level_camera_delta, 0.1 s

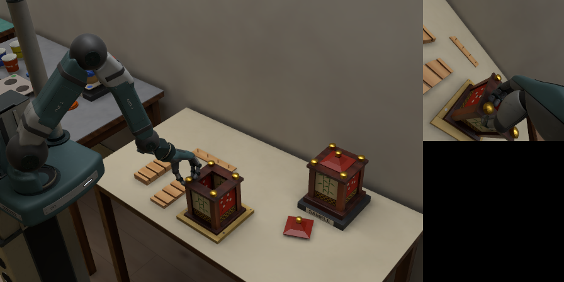R -157 1173 1406, 15 98 -16, 76 -1 65, 31, tips 15 24 124, 24 70 125, 6 69 125. Base. Camera 1361, -4 59 81, 100 7 0

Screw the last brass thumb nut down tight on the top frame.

R498499500487477487481t500511500i500490500m500495500 B500500500
